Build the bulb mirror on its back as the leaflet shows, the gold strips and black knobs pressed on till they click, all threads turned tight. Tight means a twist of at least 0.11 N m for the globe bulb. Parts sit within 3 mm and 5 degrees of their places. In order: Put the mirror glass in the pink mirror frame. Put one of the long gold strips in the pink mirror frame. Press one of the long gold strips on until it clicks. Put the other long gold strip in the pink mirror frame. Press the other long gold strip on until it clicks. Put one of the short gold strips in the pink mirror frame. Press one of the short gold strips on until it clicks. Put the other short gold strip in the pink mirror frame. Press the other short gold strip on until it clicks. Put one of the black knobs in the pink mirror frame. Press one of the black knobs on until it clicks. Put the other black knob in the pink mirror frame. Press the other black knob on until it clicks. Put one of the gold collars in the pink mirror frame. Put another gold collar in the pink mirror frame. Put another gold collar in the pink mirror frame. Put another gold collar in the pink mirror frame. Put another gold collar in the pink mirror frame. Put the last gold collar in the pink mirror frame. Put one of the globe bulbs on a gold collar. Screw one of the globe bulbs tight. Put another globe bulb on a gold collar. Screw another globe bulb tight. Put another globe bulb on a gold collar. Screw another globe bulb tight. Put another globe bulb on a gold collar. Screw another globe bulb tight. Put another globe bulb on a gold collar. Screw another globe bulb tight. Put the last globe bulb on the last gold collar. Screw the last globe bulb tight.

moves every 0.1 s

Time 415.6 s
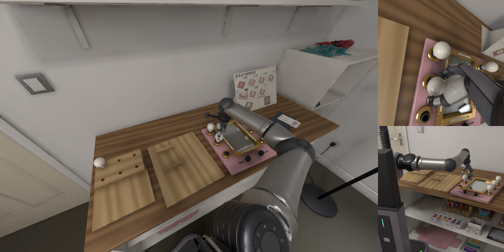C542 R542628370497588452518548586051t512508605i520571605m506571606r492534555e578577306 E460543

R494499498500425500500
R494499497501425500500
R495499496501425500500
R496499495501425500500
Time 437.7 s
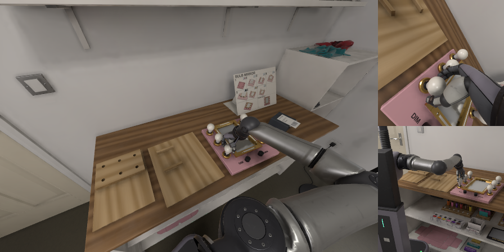C542 R550628349518597481447526581050t513508605i520571605m505571605r492534555e594570276 E460543

R496499499494427492500
R496499498496427491500
R497500497498427490500
R497500496500427490500
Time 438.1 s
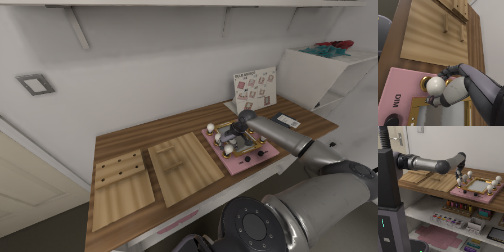C542 R550627349536593499408536516050t513508605i520571605m505571605r492534555e592572284 E460543

R498500495502427490500
R500500495504428492500
R501500495505428494500
R503499496504428496500
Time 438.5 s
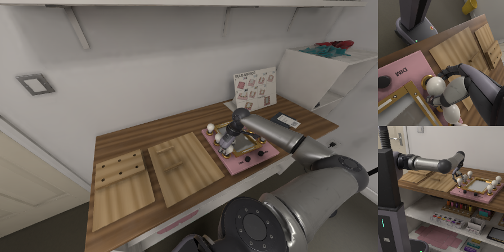C542 R550628348532589532428545447050t513508605i520571605m505571605r492534555e590572287 E460543

R504499497502428498500
R504499498501428499500
R504500499500429500500t500504500i500496500m500496500
R503500500500436500500t500510500i500495500m500490500
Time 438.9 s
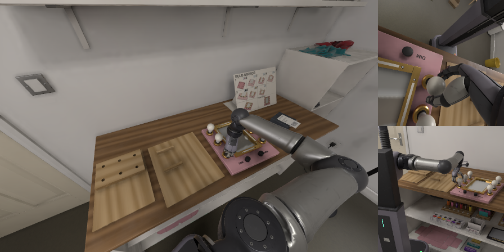C542 R550627348499588548489547413049t513509605i520570605m505570605r492534555e590572287 E460543

R503500500500447500500t500505500i500495500m500495500
R501499501500467500500t500504500i500495500
R500499500500488500500t500502500i500499500m500498500
R498500500500518500500t500509499i499497500m500495499r500500499
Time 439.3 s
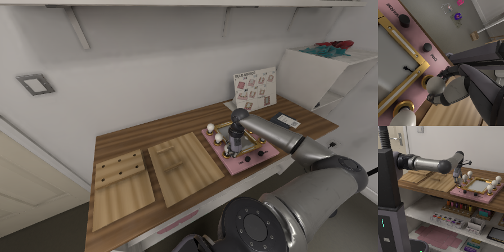C542 R551627348478588542528547416041t513512605i520566605m505566606r492534555e590573287 E460543

R496500499500544500500t501516497i499493499m500491498r500500497
R494500499500562500500t501518497i499492499m500490498
R493500500500571500500t502518496i499491498m500489497
R493500501499573500500r500500498
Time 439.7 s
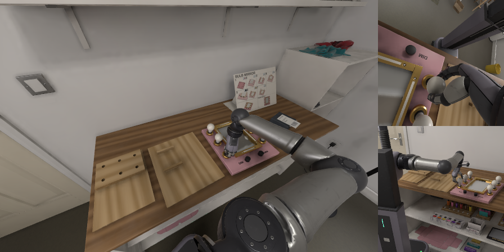C542 R550628348505588548478547415039t513514605i520566605m505565605r492534553e590573287 E460543

R494500502499574500500i499491499r500500498
R494500503499574500500r500500498
R495500503500574500500
R496500504500575500500r500500498
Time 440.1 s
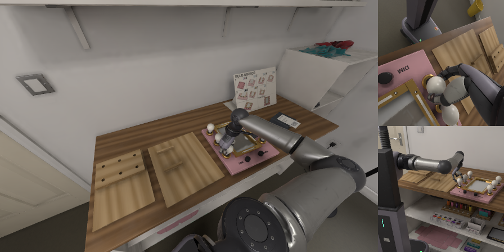C542 R550628349539588528422547458039t513514604i520565605m505565605r492534550e590573288 E460543

R497500505500575500500e500496499
R498499505500575500500e500493499
R499500505500574500500r500501498e500496500
R500500505500574500500e500498500
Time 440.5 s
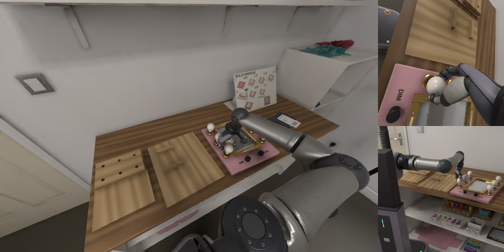C542 R550627349547588490417548530039t513513604i520565605m505565605r492534549e590571288 E460543

R501499504500574500500e500499500
R502499504501574500500e499497501
R503500503501574500500i499492499r500501499
R503500502501575500500
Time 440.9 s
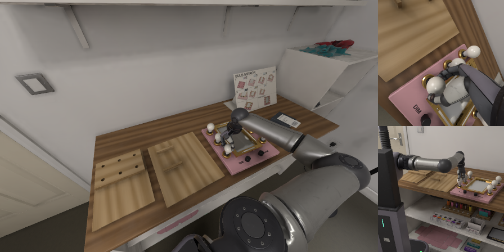C542 R550627349525588459466548581039t513513604i520565605m505565605r492535547e590570288 E460543

R504499501500575500500
R504499500500575500500
R504499499500574500500
R504500498500574499500
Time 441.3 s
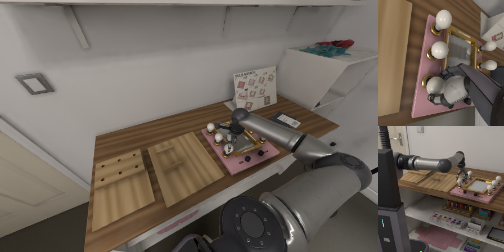C542 R550627349486588454537548580039t512514604i520565605m505565605r492536547e590570287 E460543

R503500497500574499500
R502500496500575499500
R501500495500575500500
R501499494500574500500
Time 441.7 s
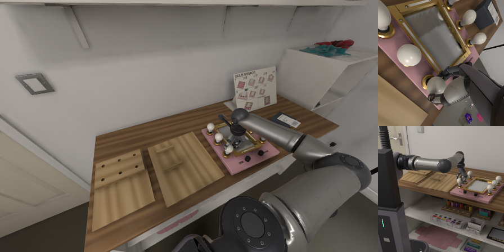C542 R551627349457588480584547526039t512514604i520565605m505565605r492536547e590570288 E460543

R499499494499573500500t502514498i499494499m500493499
R498500495499565500500t501505500i500498500m500497500
R498500496499554500500t500499500i500501500m500501500e500498500
R498500497500535500500t500498500i500502500m500502500
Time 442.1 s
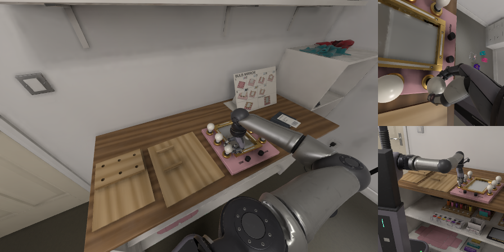C542 R551627349454588514579547462041t512513605i520566605m505566606r492536547e590571288 E460543

R498500498500519500500t500497500i500503500m500503500
Rt500496500i500504500m500504500
hold
Rr500499504
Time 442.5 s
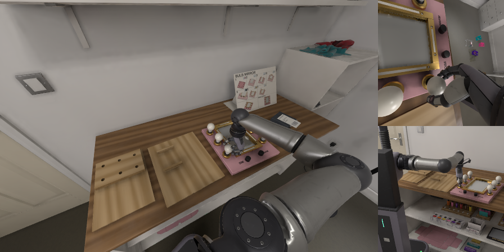C542 R551627348457588522572547449049t512509604i520570605m505570606r492536547e590570287 E460543

Rt501499500
R500499501500487500500r500499504
R500499503500465500500r500499505
R500499504500445500500
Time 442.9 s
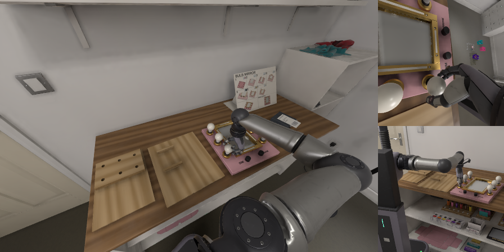C542 R551627349455588516578548459050t513508604i520571605m505571605r492535552e590570287 E460543

R499499505500433500500r500499504
R498499505500428499500
R498499504500426499500
R497499504500426500500
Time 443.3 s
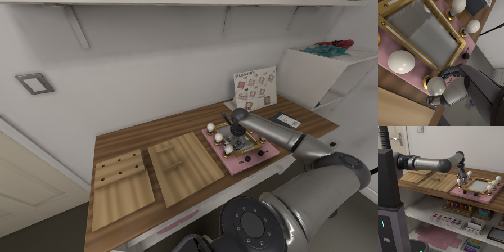C542 R551627349457588480584548525050t513508604i520571605m505571605r492534555e590570288 E460543

R496499503500426500500
R495500502500426500500
R494500501501426500500
R494500500501426500500
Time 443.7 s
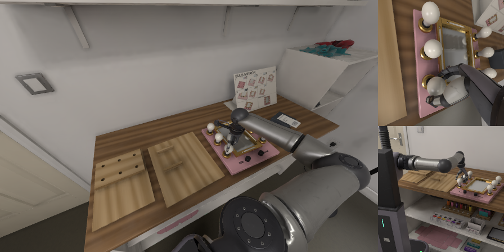C542 R550627349486588454539548579050t513508604i520571605m505571605r492534555e590571288 E460543

R494499500501426500500
R494499499500426500500e500499500
R494499498500426500500e500498500
R495499497500426500500
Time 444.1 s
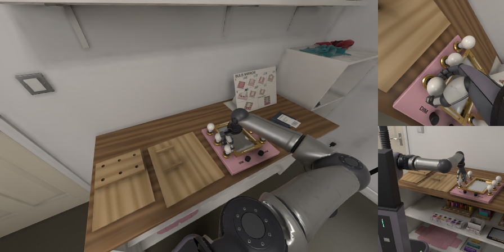C542 R550627349524588458468548582050t513508604i520571605m505571605r492534555e590571288 E460543

R496499496500426500500
R497499495500425500500
R498499495500425500500
R499500494500426500500
